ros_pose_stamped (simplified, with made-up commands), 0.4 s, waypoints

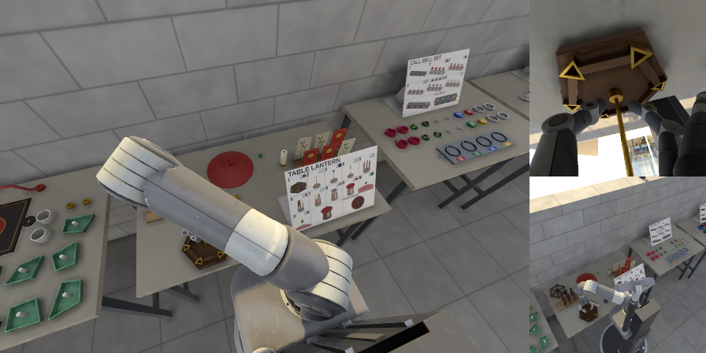R 384 261 824, -51 -6 -86, -20 -96 19, 37, tips 0 -31 176, 30 125 157, 0 29 178, -30 123 159. Base. Camera 9 133 1680, 55 -19 -81, -33 -95 0
pose: {position: {x: 0.3844, y: 0.2609, z: 0.8242}, orientation: {x: 0.956, y: -0.125, z: -0.256, w: 0.066}}
gripper: {position: 0.0370}
thumb: {thumb_x: 0.0000, thumb_y: -0.0314, thumb_z: 0.1758}
index: {index_x: 0.0303, index_y: 0.1249, index_z: 0.1569}
middle: {middle_x: 0.0000, middle_y: 0.0289, middle_z: 0.1777}
ring: {ring_x: -0.0303, ring_y: 0.1229, ring_z: 0.1587}
base: {forward: 0.0000, left: 0.0000, turn_left: 0.000}

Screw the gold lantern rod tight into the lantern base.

pose: {position: {x: 0.3813, y: 0.2620, z: 0.8147}, orientation: {x: 0.957, y: -0.114, z: -0.254, w: 0.076}}
gripper: {position: 0.0373}
thumb: {thumb_x: 0.0000, thumb_y: -0.0316, thumb_z: 0.1758}
index: {index_x: 0.0303, index_y: 0.1239, index_z: 0.1577}
middle: {middle_x: 0.0000, middle_y: 0.0292, middle_z: 0.1778}
ring: {ring_x: -0.0303, ring_y: 0.1251, ring_z: 0.1568}
